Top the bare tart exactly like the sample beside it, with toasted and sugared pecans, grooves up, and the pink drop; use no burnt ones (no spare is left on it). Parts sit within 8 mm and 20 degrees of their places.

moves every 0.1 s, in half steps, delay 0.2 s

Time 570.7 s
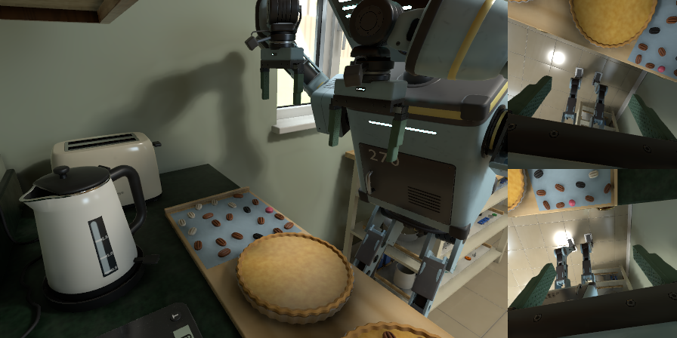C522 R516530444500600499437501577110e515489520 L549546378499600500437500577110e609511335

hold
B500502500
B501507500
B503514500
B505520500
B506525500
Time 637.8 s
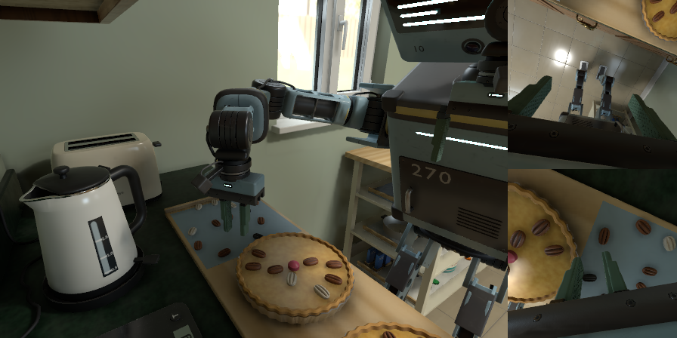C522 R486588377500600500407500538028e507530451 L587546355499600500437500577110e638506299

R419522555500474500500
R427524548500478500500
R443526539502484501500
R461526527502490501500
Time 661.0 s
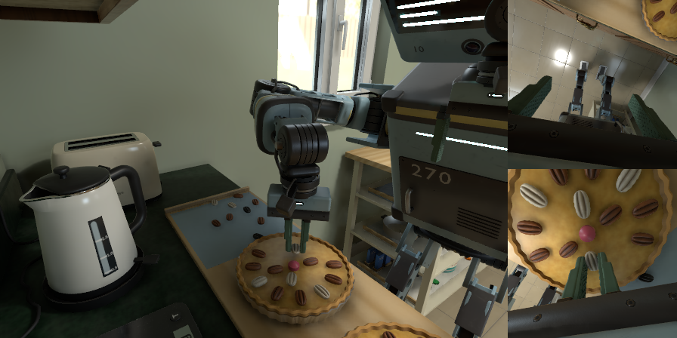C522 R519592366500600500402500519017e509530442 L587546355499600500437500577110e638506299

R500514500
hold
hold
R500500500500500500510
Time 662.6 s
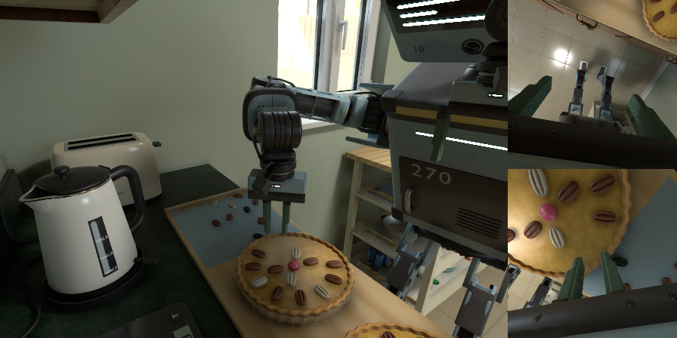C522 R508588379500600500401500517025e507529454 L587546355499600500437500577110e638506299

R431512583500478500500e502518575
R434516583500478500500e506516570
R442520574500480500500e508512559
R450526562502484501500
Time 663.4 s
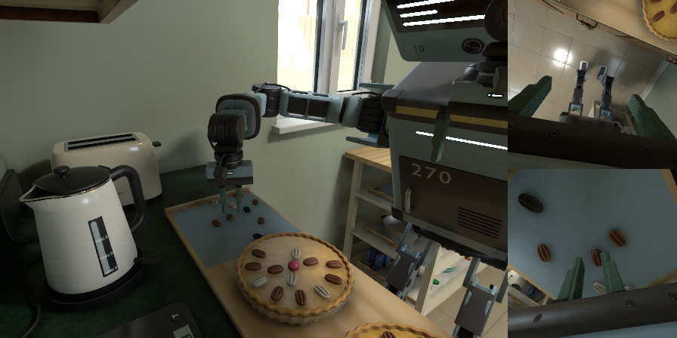C522 R482595410500600500400500490025e508535483 L587546355499600500437500577110e638506299

hold
hold
R500516500500498500500
R500530500500494500500
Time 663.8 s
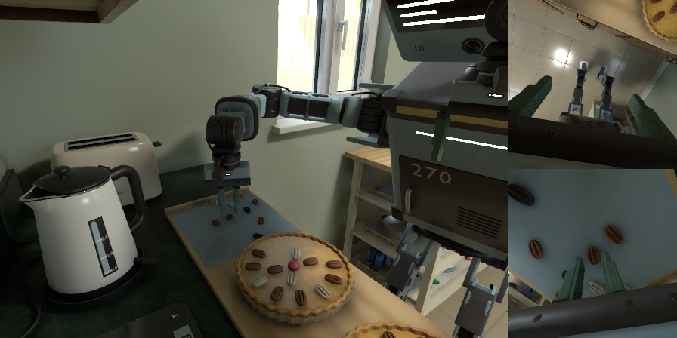C522 R481597412500600500401500489025e508536484 L587546355499600500437500577110e638506299

R500524500
hold
hold
hold
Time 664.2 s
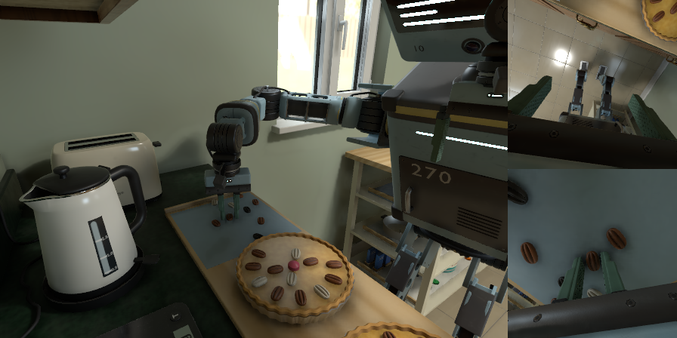C522 R481601412500600500401500486025e508538484 L587546355499600500437500577110e638506299

hold
R500500500500500500475
hold
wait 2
R500498500
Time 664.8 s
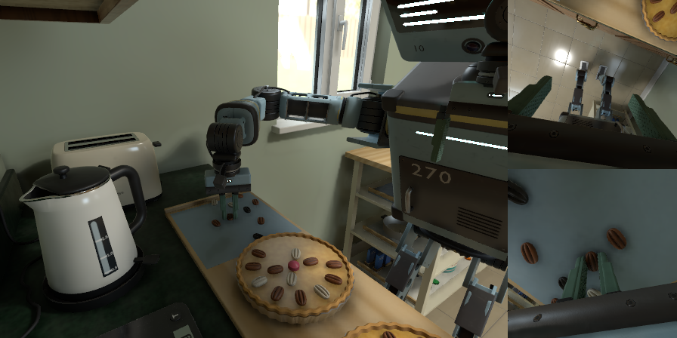C522 R481601412500600500401500486017e508538484 L587546355499600500437500577110e638506299

R500482500
R503462497
R516454482
R533458465500502500500
R548466449502504501500e494476464
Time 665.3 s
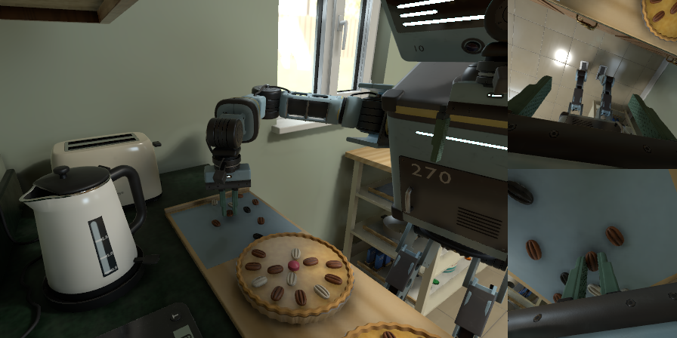C522 R481597412500600500401500486017e508537484 L587546355499600500437500577110e638506299

R560476438502506501500e495476456
R566484432500506500500e493480449
R567490431498506499500
R566498432500506500500
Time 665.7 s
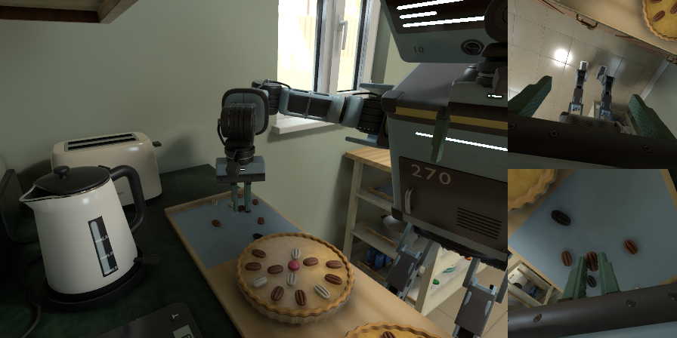C522 R492589401499600500401499489017e507532477 L587546355500600500437500577110e638506299

R564500431500506500500
R560508438498506499500
R552512445498506499500e503496447
R539512460e505492454
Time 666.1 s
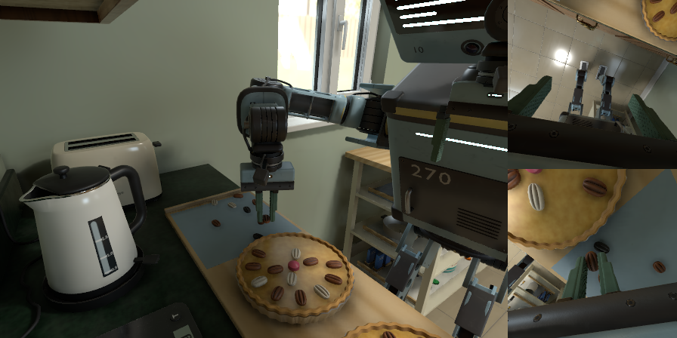C522 R506588386500600501400500494017e506530463 L587546355499600500437500577110e638506299

R526512472500502500500e503500469
R515508486
hold
R500500500
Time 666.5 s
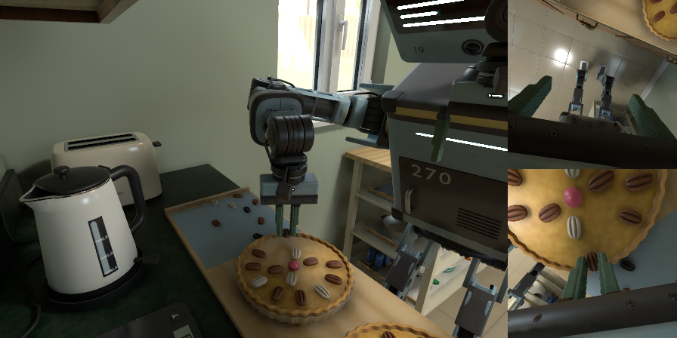C522 R516591377500600500400500497017e507529453 L587546355500600500437500577110e638506299

hold
hold
hold
R500504497
R501510496500498500500
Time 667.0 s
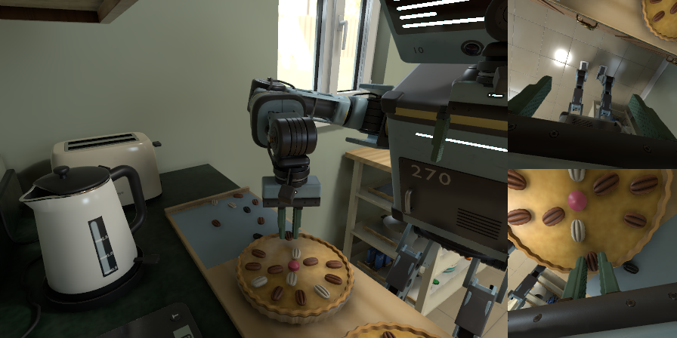C522 R516591376500600500400500497017e507530453 L587546355499600500437500577110e638506299

R500516497
R500518500
R500512500
hold
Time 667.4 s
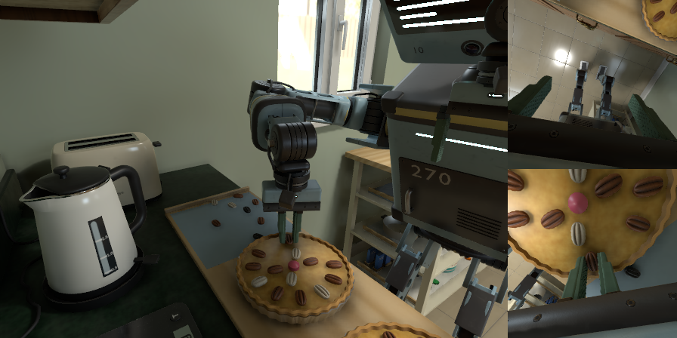C522 R516594375500600500400500496017e507531452 L587546355499600500437500577110e638507299

hold
R500502500500500500510
R500502500500500500508
hold
hold
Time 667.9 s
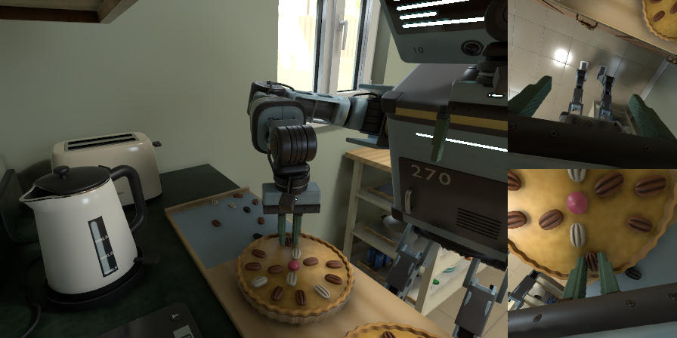C522 R516594375500600500400500496019e507532452 L587546355499600500437500577110e638506299

R500490503
R496474507
R488470524
R477480551
